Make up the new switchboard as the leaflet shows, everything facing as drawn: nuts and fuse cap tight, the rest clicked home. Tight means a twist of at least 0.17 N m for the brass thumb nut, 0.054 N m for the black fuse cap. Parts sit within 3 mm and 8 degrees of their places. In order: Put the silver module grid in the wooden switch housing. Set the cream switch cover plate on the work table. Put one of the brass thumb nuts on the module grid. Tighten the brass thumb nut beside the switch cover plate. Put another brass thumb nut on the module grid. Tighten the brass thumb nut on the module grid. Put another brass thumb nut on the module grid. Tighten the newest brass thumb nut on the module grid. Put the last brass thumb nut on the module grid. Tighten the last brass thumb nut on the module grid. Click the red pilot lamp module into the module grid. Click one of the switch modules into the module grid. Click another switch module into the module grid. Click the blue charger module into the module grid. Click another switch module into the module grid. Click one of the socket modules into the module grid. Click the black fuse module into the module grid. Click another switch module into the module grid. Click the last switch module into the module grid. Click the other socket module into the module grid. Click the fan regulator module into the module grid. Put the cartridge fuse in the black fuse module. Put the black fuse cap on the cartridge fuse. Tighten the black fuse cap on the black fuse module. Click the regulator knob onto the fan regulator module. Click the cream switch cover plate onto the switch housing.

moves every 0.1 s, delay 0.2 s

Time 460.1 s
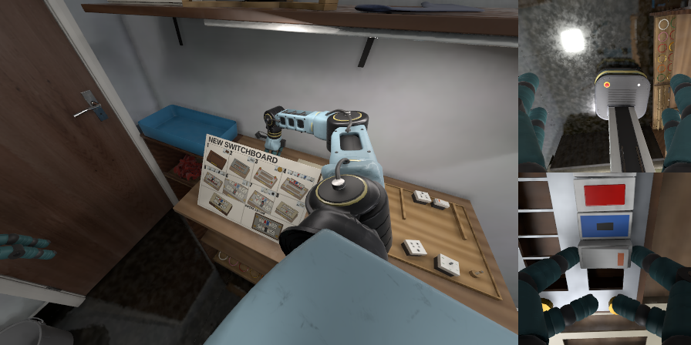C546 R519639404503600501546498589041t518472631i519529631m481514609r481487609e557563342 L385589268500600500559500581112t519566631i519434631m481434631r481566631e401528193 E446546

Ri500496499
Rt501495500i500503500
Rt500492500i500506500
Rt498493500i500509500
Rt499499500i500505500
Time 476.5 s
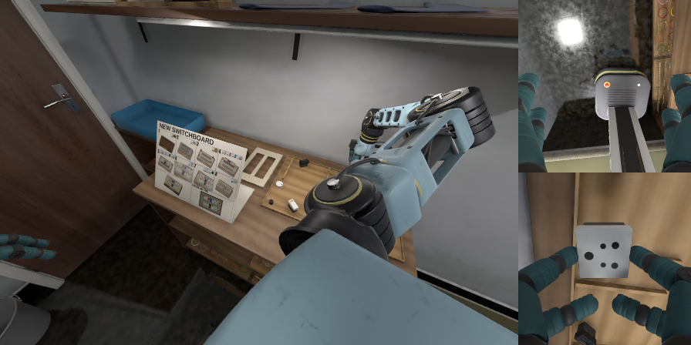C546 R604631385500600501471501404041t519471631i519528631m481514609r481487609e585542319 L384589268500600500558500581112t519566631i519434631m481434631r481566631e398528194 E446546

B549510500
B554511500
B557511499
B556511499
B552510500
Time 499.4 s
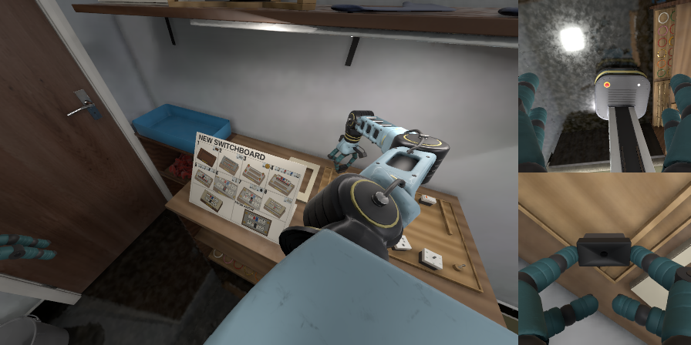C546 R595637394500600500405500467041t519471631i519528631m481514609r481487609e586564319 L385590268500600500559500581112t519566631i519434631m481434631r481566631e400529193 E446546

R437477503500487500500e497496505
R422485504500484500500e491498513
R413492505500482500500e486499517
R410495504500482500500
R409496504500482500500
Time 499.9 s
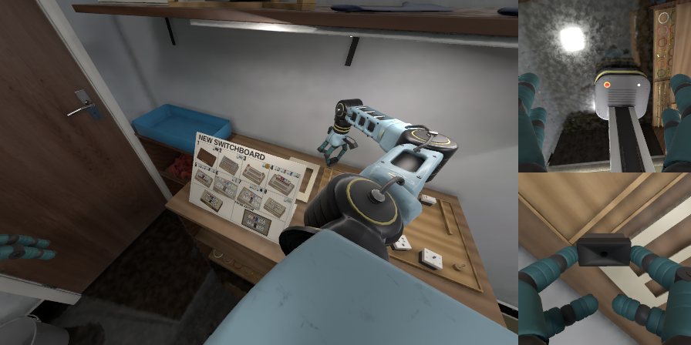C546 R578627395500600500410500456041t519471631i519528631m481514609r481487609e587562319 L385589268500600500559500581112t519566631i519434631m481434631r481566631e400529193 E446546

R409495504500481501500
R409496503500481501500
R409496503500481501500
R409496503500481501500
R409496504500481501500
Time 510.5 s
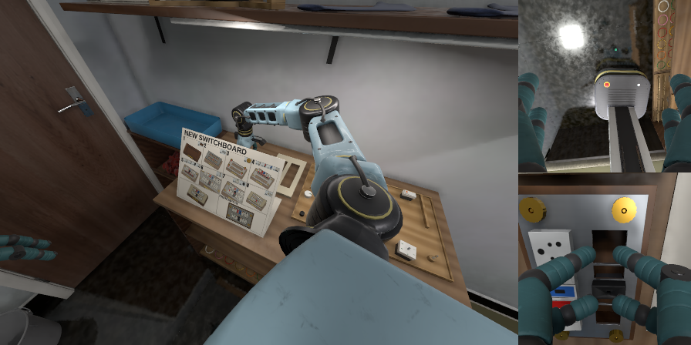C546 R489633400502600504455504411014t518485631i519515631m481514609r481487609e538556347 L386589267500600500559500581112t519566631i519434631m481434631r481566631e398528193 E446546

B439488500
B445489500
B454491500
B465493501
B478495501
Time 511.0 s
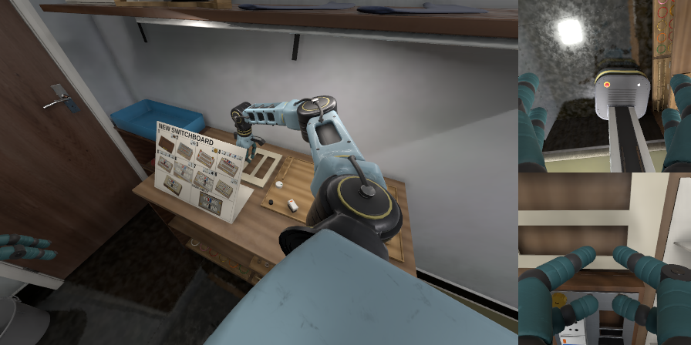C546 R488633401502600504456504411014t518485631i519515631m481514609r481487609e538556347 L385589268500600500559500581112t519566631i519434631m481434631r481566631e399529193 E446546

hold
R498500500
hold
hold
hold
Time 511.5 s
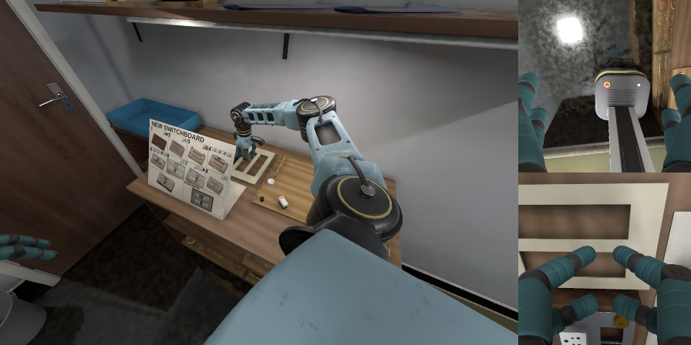C546 R488634401502600504456504411014t518485631i519515631m481514609r481487609e539556346 L385590268500600500559500581112t519566631i519434631m481434631r481566631e400529193 E446546

hold
hold
hold
R501499499
R510499496500496500500
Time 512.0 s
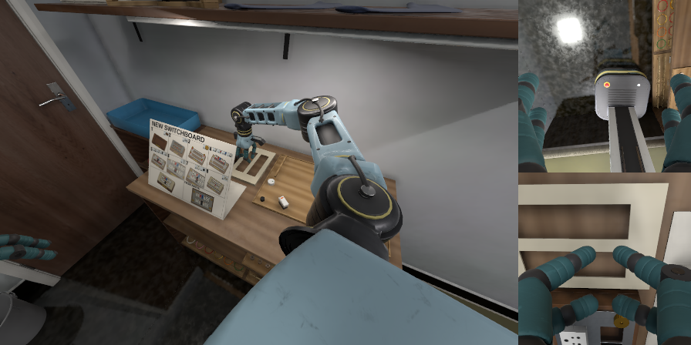C546 R488633401502600504456504411014t518485631i519515631m481514609r481487609e539556346 L385590268500600500559500581112t519566631i519434631m481434631r481566631e400529192 E446546

R522498493500492500500
R538498490500487500500
R552498488500482500500
R565498485499477500500
R574498482499474500500
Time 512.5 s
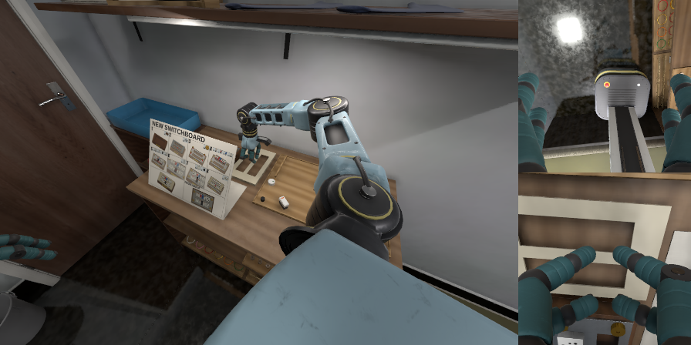C546 R496633399502600504464505407014t518485631i519515631m481514609r481487609e545556345 L385590268500600500559500581112t519566631i519434631m481434631r481566631e401529192 E446546

R579498481498472500500
R582497480498471500500
R583497480498470500500
R584498480499470499500e549507459
R584498480499471499500e544506457
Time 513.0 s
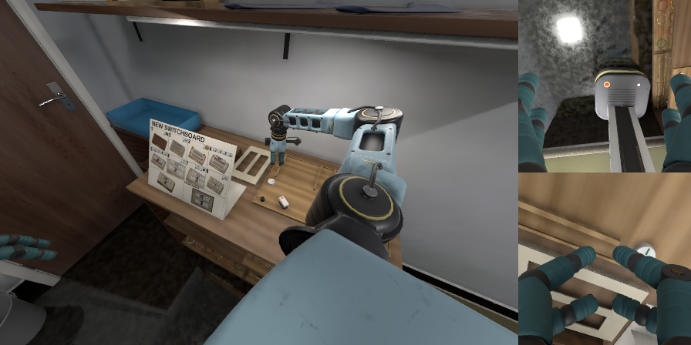C546 R524633393500600503499503400014t518485631i519515631m481514609r481487609e570557335 L385590268500600500559500581112t519566631i519434631m481434631r481566631e400529192 E446546

R584499480499471499500e538507457
R584498481499471499500e532504459
R585498481499470499500e527504460
R585498481498470499500e522502463
R586498481499470499500e518500467
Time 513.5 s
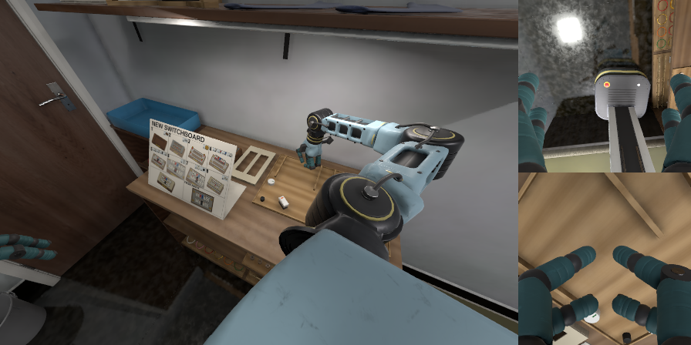C546 R557632385499600502539503408014t518485631i519515631m481514609r481487609e588559318 L385590268500600500559500581112t519566631i519434631m481434631r481566631e400529193 E446546

R586498481499471499500e514500472
R586498481499471499500e511500474
R586498481499471499500e507502481
R584499482499471499500e504502488
R576502484500474499500e502503496
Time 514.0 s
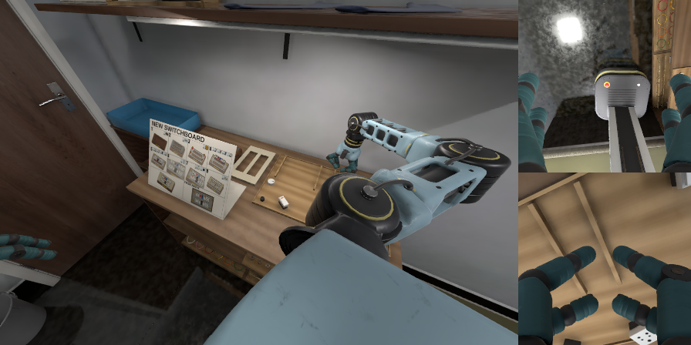C546 R591632379499600501572501430014t518485631i519515631m481514609r481487609e595559304 L385590268500600500559500581112t519566631i519434631m481434631r481566631e400529193 E446546

R564508486500478498500e500505502
R543514491500485498500e497508503
R523519495
R509516498
hold
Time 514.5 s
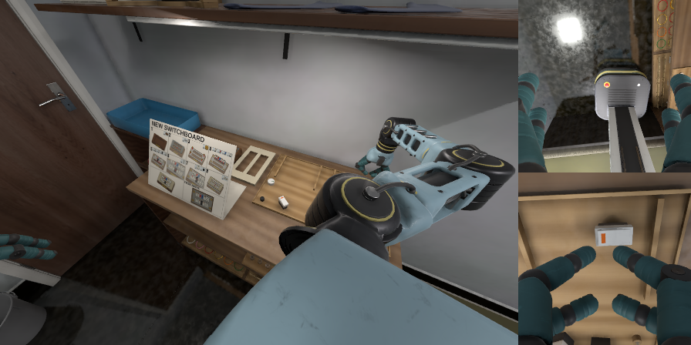C546 R617635373499600500590500455014t518485631i519515631m481514609r481487609e596562302 L385590268500600500559500581112t519566631i519434631m481434631r481566631e400529193 E446546

hold
hold
hold
Rt500485500i500509500
Rt500484500
Rt500484500i500509500
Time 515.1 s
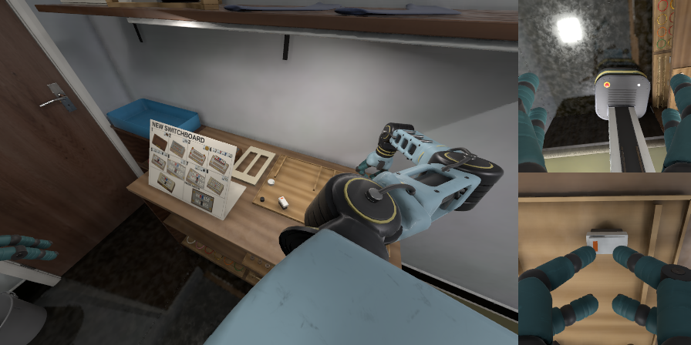C546 R619639373500600500590499457014t518485631i519515631m481514609r481487609e595564303 L385590268500600500559500581112t519566631i519434631m481434631r481566631e400529193 E446546

Rt500491499i500510500
Ri500511500
hold
Ri500506500
hold
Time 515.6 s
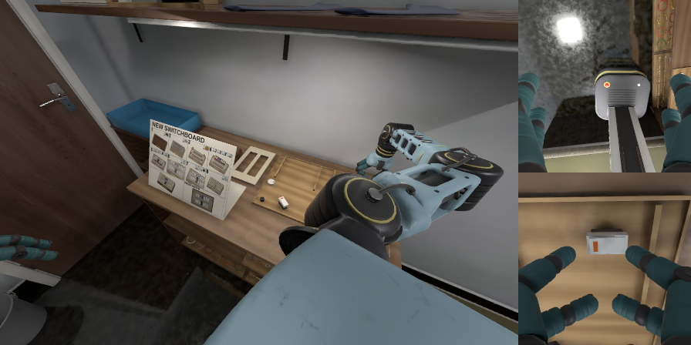C546 R619639373501600500590499457047t518466631i519530631m481514609r481487609e595564303 L385590268500600500559500581112t519566631i519434631m481434631r481566631e400529193 E446546

hold
R500508496501499500500
R501517494
R501522494
R501520496
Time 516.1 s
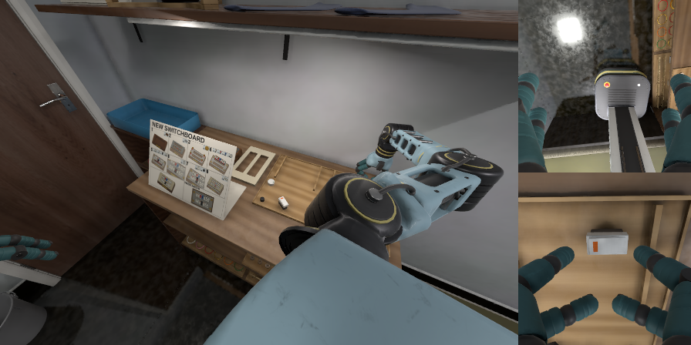C546 R619640373501600500590499457052t518466631i519533631m481514609r481487609e595564303 L385590268500600500559500581112t519566631i519434631m481434631r481566631e400529193 E446546

R500515498
R500511498
R500506499
hold
R500501499
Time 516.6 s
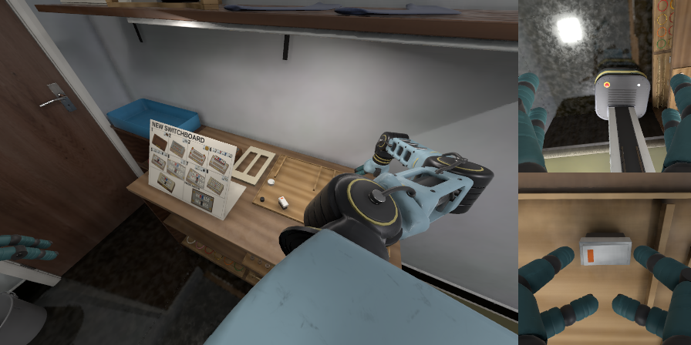C546 R619647372500600500591500458052t518466631i519534631m481514609r481487609e595567303 L385590268500600500559500581112t519566631i519434631m481434631r481566631e400529193 E446546

hold
hold
hold
Rt500506500i500495500
hold
hold
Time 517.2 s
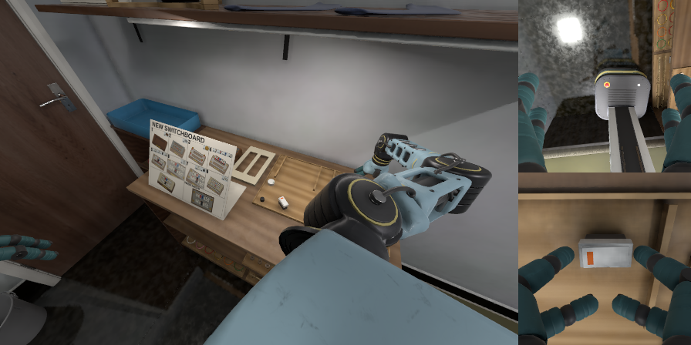C546 R619648372501600500591500458052t518466631i519534631m481514609r481487609e594567303 L385590268500600500559500581112t519566631i519434631m481434631r481566631e400529193 E446546

hold
Rt500502500i500497499
Ri500496499
Rt500503501i500494499
Rt500504501i500494499
Ri500493499
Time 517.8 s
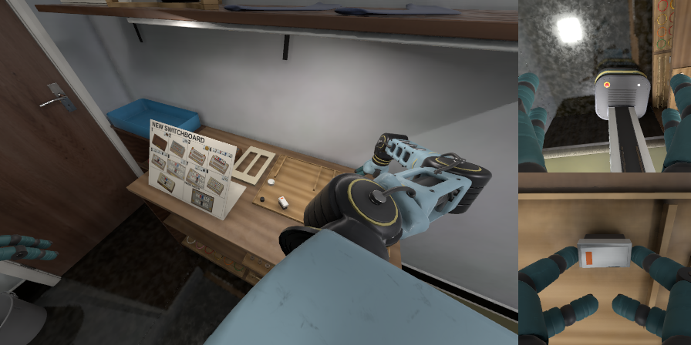C546 R619648372501600500591500458042t518471631i519529631m481514609r481487609e595567303 L385590268500600500559500581112t519566631i519434631m481434631r481566631e400529193 E446546

Rt501505499i500493499
hold
hold
hold
hold
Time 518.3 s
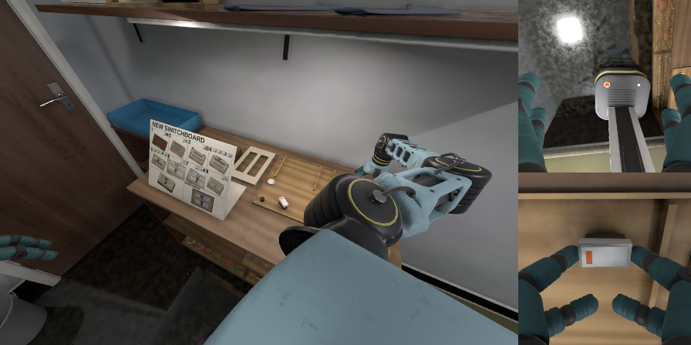C546 R619648372501600500591500458041t519472632i519529631m481514609r481487609e595567303 L385590268500600500559500581112t519566631i519434631m481434631r481566631e400529193 E446546

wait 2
R500491499
R499482499
R493475501
R486473502
R480479503
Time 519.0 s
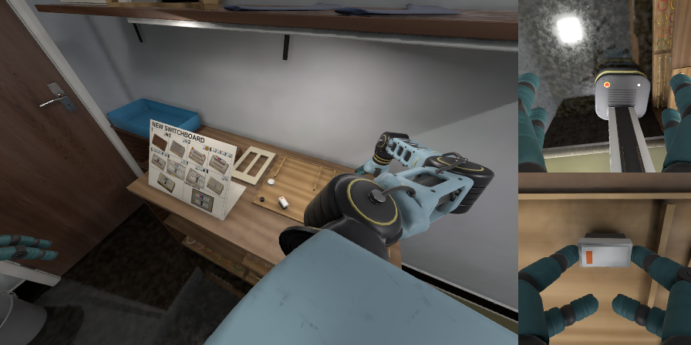C546 R619646372501600500591500458041t519472632i519529631m481514609r481487609e595566303 L385590268500600500559500581112t519566631i519434631m481434631r481566631e400529193 E446546

R479486504500500501500e501496496
R484493502
hold
hold
hold
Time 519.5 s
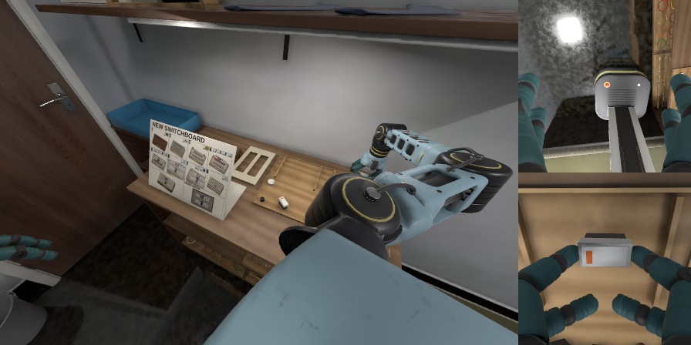C546 R612638374500600501591500458041t519472632i519529631m481514609r481487609e596563301 L385590268500600500559500581112t519566631i519434631m481434631r481566631e400529193 E446546

R500499499
hold
R500496499
R500490499
R500485499
R501483498
R500485498
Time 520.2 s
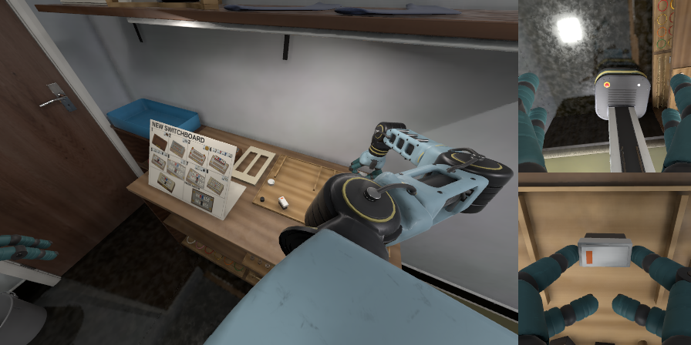C546 R611637374500600500591500458041t519472632i519529631m481514609r481487609e596562301 L385590268500600500559500581112t519566631i519434631m481434631r481566631e400529193 E446546

R500490499
hold
hold
hold
hold
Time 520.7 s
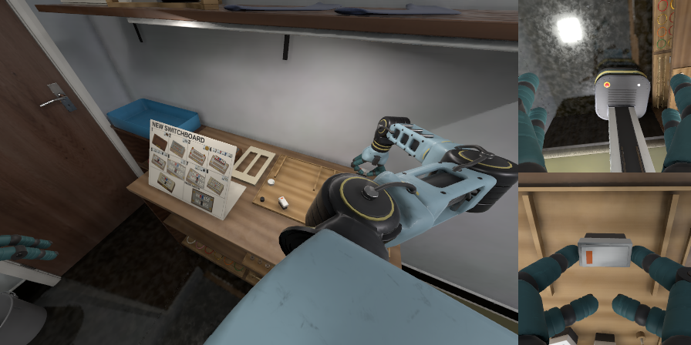C546 R611632374500600501591500458041t519472632i519529631m481514609r481487609e597560300 L385590268500600500559500581112t519566631i519434631m481434631r481566631e400529193 E446546

B503502497
B509506492
B515511485
B522516479
B528521473
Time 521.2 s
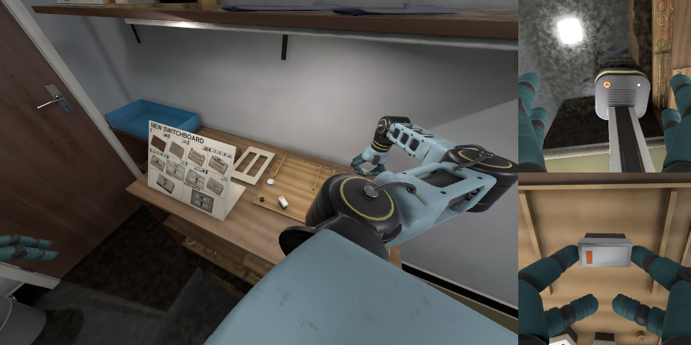C546 R611633374499600500591501458041t519472632i519529631m481514609r481487609e596560301 L384590268500600500558500581112t519566631i519434631m481434631r481566631e400529192 E446546

B534524467
B540528462
B545531458
B549534454
B553536450
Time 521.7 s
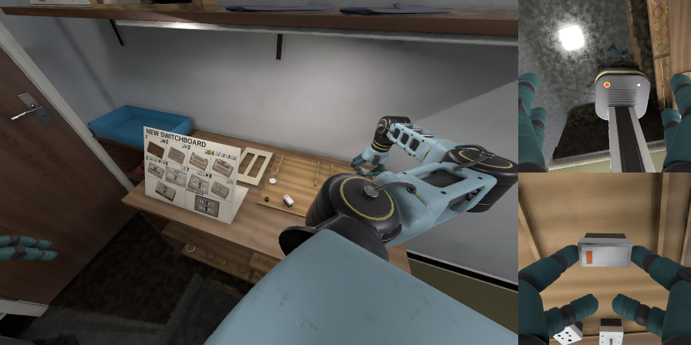C546 R611632374500600500591501458041t519472632i519529631m481514609r481487609e598560302 L384590268500600500559500581112t519566631i519434631m481434631r481566631e402529191 E446546

B557538446
B559540444
B561541442
B562542441
B563542441
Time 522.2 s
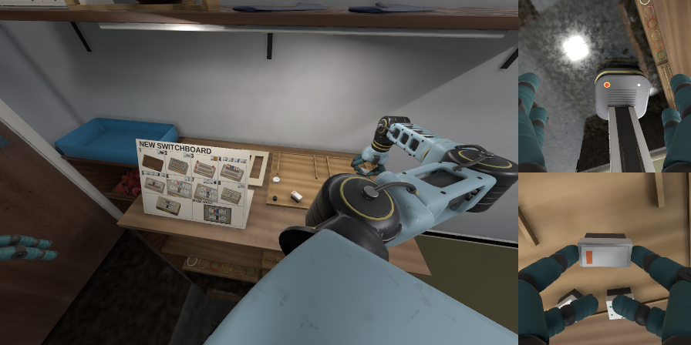C546 R611632374500600500591500458041t519472632i519529631m481514609r481487609e599560302 L385590268500600500559500581112t519566631i519434631m481434631r481566631e404529191 E446546

B563541442
B562541443
B559540444
B556538446
B553536449
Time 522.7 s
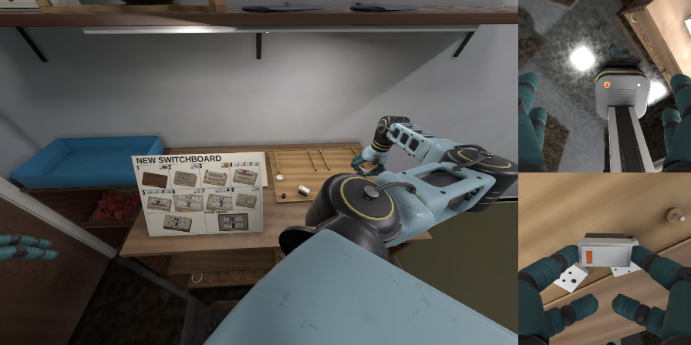C546 R612632374500600500591500458041t519472632i519529631m481514609r481487609e599560302 L385590268500600500559500581112t519566631i519434631m481434631r481566631e404529191 E446546

B550534453
L501499499 B545531458
B540527463
B534524467
B528520472
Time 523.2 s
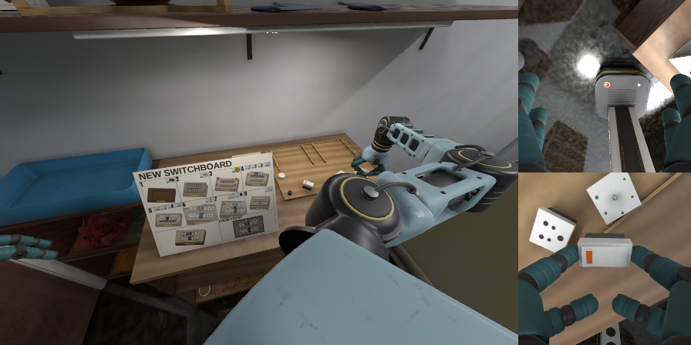C546 R612632374500600500591500458041t519472632i519529631m481514609r481487609e598560300 L385591268500600500559500581112t519566631i519434631m481434631r481566631e401529193 E446546

B522516479
B516511485
B509507491
R501500499
hold
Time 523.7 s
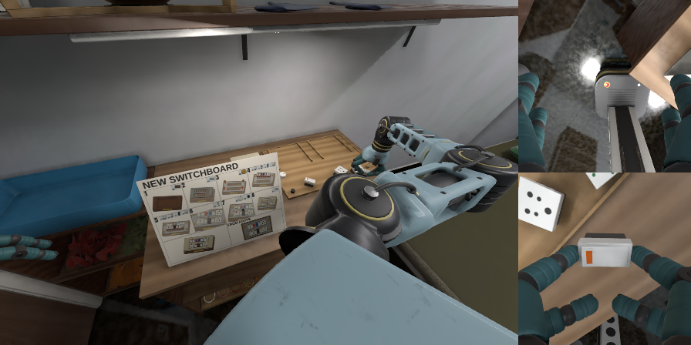C546 R612632374500600500591500458041t519472632i519529631m481514609r481487609e598560301 L385590268500600500559500581112t519566631i519434631m481434631r481566631e401529192 E446546

hold
hold
hold
hold
hold
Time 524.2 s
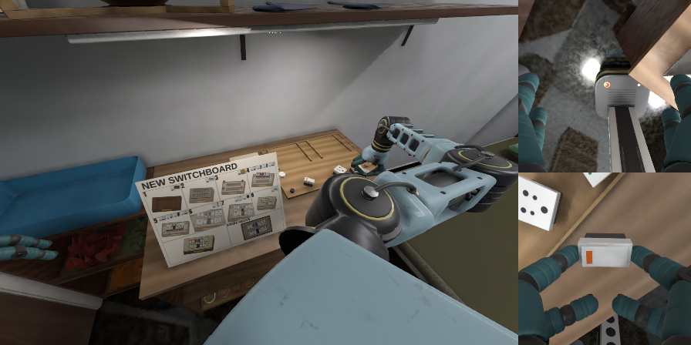C546 R611633374500600500591500458041t519472632i519529631m481514609r481487609e596560300 L385590268500600500559500581112t519566631i519434631m481434631r481566631e399529193 E446546

hold
R495491500500501500500
R487485501500502500500
R470484504500504500500
R454489507500506500500
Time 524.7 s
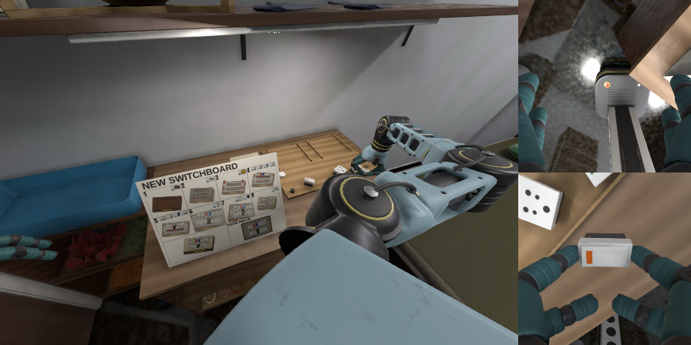C546 R611631374500600500590500457041t519472632i519529631m481514609r481487609e597560300 L385590268500600500559500581112t519566631i519434631m481434631r481566631e400529193 E446546

R437493511500508501500e497498509
R426496513500510501500e494500516
R420497514500511501500e491502522
R417497515500511501500e488500527
R417497515500511501500e484500533
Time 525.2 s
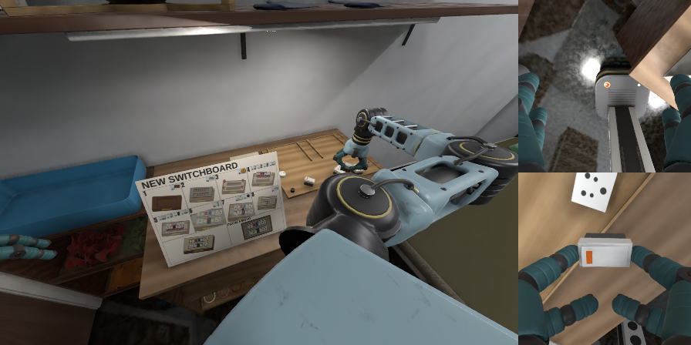C546 R587628379500600500585500447041t519472632i519529631m481514609r481487609e596558304 L385590268500600500559500581112t519566631i519434631m481434631r481566631e400529193 E446546

R416497514500511501500e481499536
R416497514501512501500e477500538
R416497513501512501500e473499540
R416497512501512501500e469500540
R416497509500511501500
